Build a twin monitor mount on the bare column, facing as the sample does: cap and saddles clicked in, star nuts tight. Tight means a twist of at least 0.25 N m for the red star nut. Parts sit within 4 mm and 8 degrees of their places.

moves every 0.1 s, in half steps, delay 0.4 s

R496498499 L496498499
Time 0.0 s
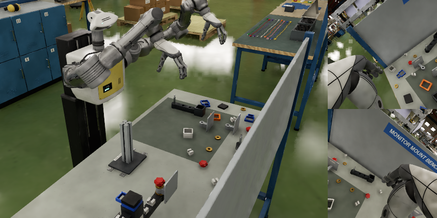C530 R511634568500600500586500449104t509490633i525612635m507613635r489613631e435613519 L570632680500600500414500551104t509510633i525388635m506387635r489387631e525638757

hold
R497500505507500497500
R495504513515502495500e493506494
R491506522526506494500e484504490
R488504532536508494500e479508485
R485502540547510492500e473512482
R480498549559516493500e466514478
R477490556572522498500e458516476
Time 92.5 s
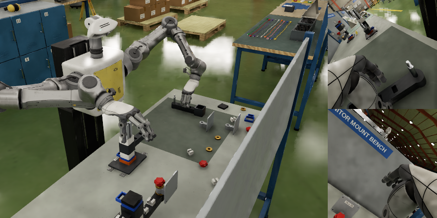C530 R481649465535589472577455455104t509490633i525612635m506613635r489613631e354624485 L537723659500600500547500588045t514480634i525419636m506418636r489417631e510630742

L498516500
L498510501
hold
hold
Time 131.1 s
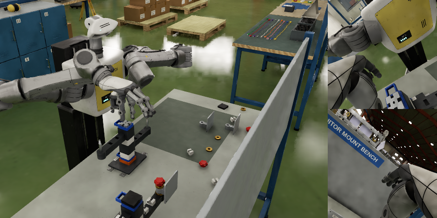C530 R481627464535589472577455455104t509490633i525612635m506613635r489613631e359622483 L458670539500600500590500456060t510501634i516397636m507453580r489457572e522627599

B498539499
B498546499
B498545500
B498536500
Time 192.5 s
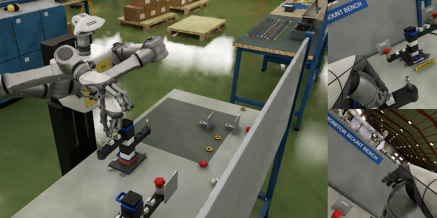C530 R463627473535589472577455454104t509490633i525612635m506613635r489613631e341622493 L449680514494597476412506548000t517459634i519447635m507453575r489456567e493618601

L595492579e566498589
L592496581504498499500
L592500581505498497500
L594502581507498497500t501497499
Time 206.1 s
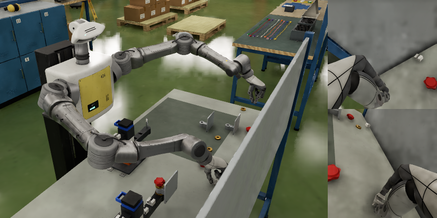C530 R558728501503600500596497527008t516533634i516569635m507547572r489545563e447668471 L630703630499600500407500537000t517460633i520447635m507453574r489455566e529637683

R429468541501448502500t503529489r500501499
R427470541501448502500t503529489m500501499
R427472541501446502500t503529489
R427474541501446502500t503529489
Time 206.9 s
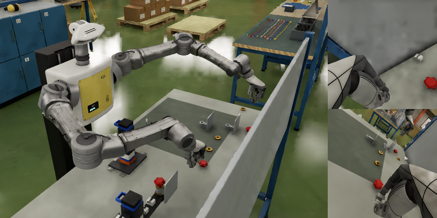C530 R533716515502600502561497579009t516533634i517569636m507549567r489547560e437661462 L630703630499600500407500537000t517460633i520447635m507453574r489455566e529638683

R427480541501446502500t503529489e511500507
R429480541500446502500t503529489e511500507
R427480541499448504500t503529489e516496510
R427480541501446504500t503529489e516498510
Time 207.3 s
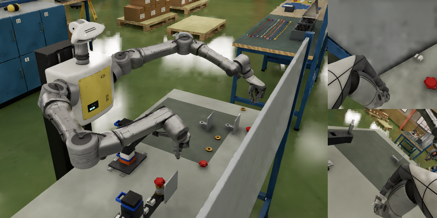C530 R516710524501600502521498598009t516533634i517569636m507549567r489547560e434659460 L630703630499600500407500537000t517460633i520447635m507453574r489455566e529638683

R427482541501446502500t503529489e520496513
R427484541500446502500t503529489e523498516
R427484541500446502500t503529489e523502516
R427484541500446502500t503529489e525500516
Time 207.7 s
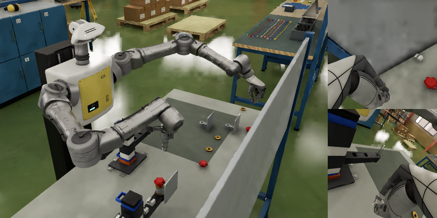C530 R502706532500600502487498599009t516533634i517569636m507549567r489547560e435658461 L630703630499600500407500538000t517460633i520447635m507453574r489455566e529638683

R427488541499448504500t503529489e528500519
R431492540499450504500t503529489e530502521
R436494537500454502500t503529489e530500521
R446502531500462502500t503529489
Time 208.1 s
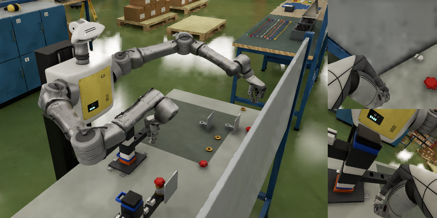C530 R487703540499600501449498586009t516533634i517569636m507549567r489547560e438657463 L630703630499600500407500537000t517460633i520447635m507453574r489455566e529638683

R460510522500470502500t503529489 Li500497500
R475508513501482502500t503529489 Lt501497499i500497500
Rt503529489 Li500498500
R494500499500498500500t503529489
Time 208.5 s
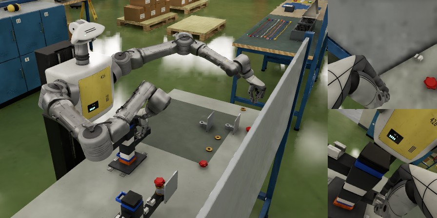C530 R473702549499600500422499563009t516533634i517569636m507549567r489547560e444656467 L630703630499600500407500538000t517460633i520447635m507453574r489455566e529638683

Rt503529489
R498498500t503529489
Rt503529489
Rt503529489
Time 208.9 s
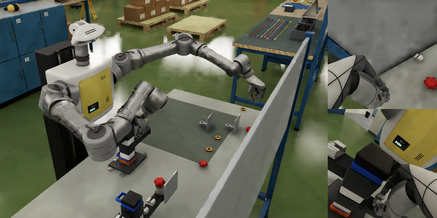C530 R469703551497600500416498554009t516533634i517569636m507549567r489547560e446658469 L630703630500600500407500537000t517460633i520447635m507453574r489455566e529639683

R500500500t503529489
Rt503529489
Rt503529489
Rt503529489
Rt503529489
Rt503529489
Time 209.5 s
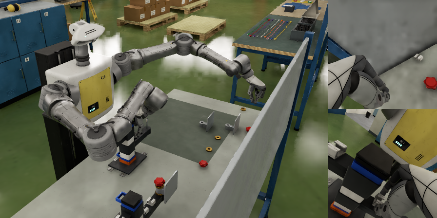C530 R469703551498600500415498553009t516533634i517569636m507549567r489547560e447658469 L630703630500600500407500537000t517460633i520447635m507453574r489455566e529639683

R497500503502500500500t503529489
R497502503504500501500t503529489
R498500501504500501500t503529489
Rt503529489
Rt503529489
Rt503529489
Rt503529489
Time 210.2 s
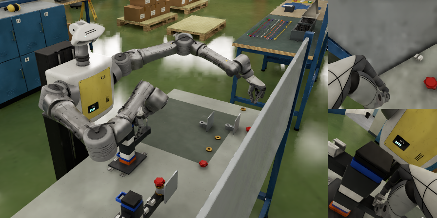C530 R469704551497600502415496553009t516533634i517569636m507549567r489547560e447659469 L630703630500600500407500537000t517460633i520447635m507453574r489455566e529639683

R498500501t503529489
R498502501500498498500t503529489
R496504499t503529489
R496506499t503529489
R498508500t502529489
R498508500t502529489
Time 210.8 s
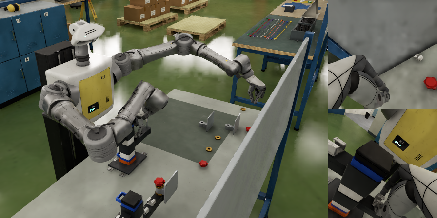C530 R469704552497600502415496553009t516533634i517569636m507549567r489547560e447659469 L630703630500600500407500537000t517460633i520447635m507453574r489455566e529639683

R496510499t502529489
R496508499t502529489
Rt502529489
Rt502529489
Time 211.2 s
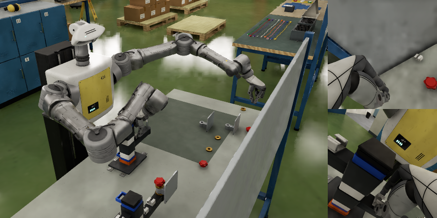C530 R470705552498600502415497552009t516533634i517569635m507549567r489547560e447660469 L630703630500600500407500537000t517460633i520447635m507453574r489455566e529639683

R498500500t502529489
Rt502529489
Rt502529489
Rt502528489i504473489
Rt501514496i502487496
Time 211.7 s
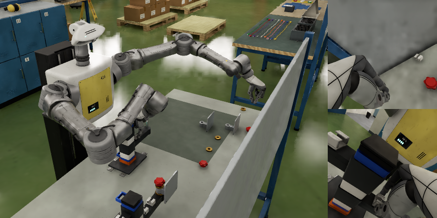C530 R469707552497600502415497552009t516533634i517569635m507549567r489547560e446661469 L630703630500600500407500537000t517460633i520447635m507453574r489455566e529639683

Rt500499500i501500500
Ri501500500
R496500501t500499500i501500500
Ri500500499
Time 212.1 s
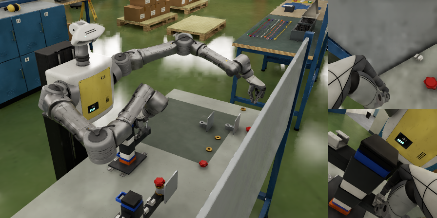C530 R469707552497600502415497552010t516533634i516569635m507549567r489547560e446661469 L630703630500600500407500537000t517460633i520447635m507453574r489455566e529639683

Rt500499500i500501500
Rt499495500i499505500m500500501r500499501
Rt499494499i499506500m500499506r500498505
Rt499496500i499503500m500498508r500499506
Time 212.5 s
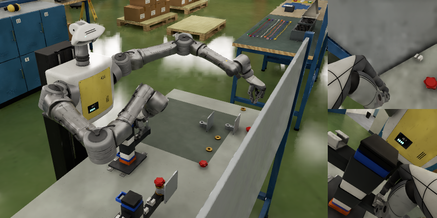C530 R469707552498600502415497552013t515531635i517571636m507549567r489547560e446661469 L630703630500600500407500537000t517460633i520447635m507453574r489455566e529639683

Rt500499500m500498508r500499506
Ri500499500m500500502r500499506
Rm500500502
R498486500m500500502r500499503
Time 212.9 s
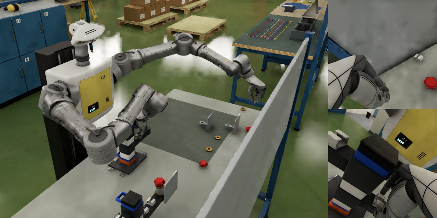C530 R469707552497600502415497552020t514525634i516576635m507548573r489545564e446661469 L630703630500600500407500537000t517460633i520447635m507453574r489455566e529639683

R498466500m500499504
R496466499m500500502
R496484499m500501502
hold
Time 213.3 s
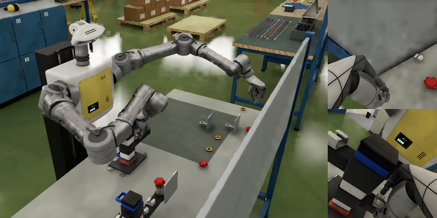C530 R469707552497600502415497552019t514526634i516576636m507547576r489544570e446661469 L630703630500600500407500537000t517460633i520447635m507453574r489455566e529639683

hold
hold
Rt500501500i500499500
R498498500500500502500t501504500i500496500
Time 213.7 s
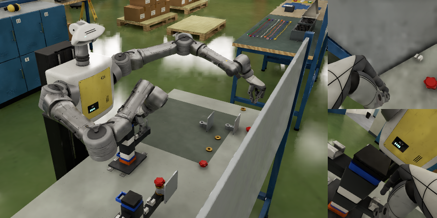C530 R469702552498600502415497552019t514526634i516576636m507547580r489543571e447658469 L630703630499600500407500537000t517460633i520447635m507453574r489455566e529639683

R499498498t501505500i500495500
R499498498501498502500t501505500i500494500
Rt501504500i501494500
Rt501504500i501494500
R496498499500498502500t501504500i501494500
Rt501504500i500494500
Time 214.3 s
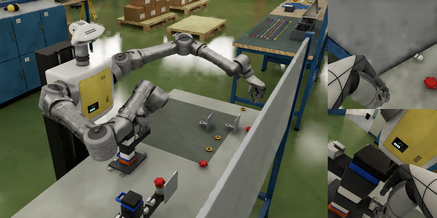C530 R469702552496600502415496552015t515529634i516573636m507547580r489543571e447658470 L630703630500600500407500537000t517460633i520447635m507453574r489455566e529639683

R497498497500498502500t501504500i500494500
Rt501504500i501494500
R498500500500498502500t501504500i501494500
R498506500t501504500i501495499
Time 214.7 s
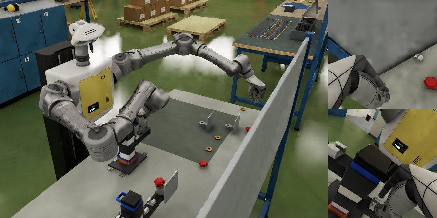C530 R469702551495600503414494551005t516535634i517565636m507547580r489543571e447659470 L630703630500600500407500537000t517460633i520447635m507453574r489455566e529639683

R498514500t501504500i500496499
R496518499t501504500
R496518499t500501500i500499500
R496522499t501509497i501493497m500500499r500500499
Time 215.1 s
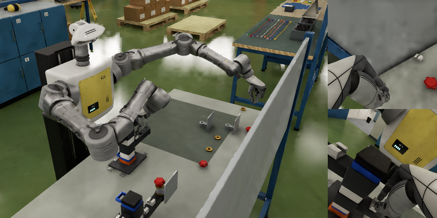C530 R469702551493600502414493550000t517540634i518558636m507547580r489543571e448659470 L630703630500600500407500537000t517460633i520447635m507453574r489455566e529639683

R496528499t501510497i502492497m500500498r500500498
Rt501512496i501491496m500500497
Rt501513495i502490496r500501498
Rt501514495i502489496
